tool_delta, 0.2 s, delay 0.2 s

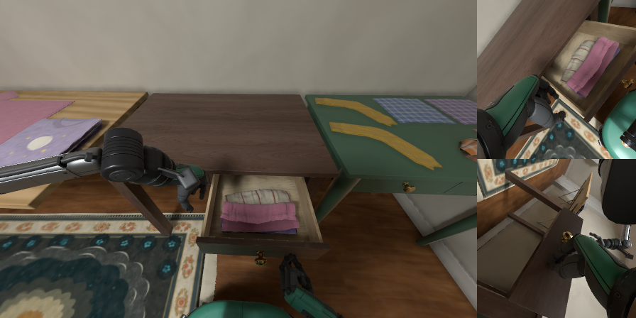R 144 521 108, 6 17 98, -100 2 6, 0, tips 15 41 124, 24 50 126, 6 49 124, -10 41 61, -21 40 55. L -115 373 209, -1 97 -23, -42 -21 -88, 18, tips 15 -24 124, 15 -70 125, 7 -43 74, -10 -41 66, -21 -39 59. Base. Head 3 32. Camera 1196, -1 72 70, 100 1 0

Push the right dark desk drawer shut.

R495499529500500500500t502522490i497489495m499491495r500500500l500500500 L500500500500500500499t500500500i500500500m500500500r500501500l500500500 B500500500
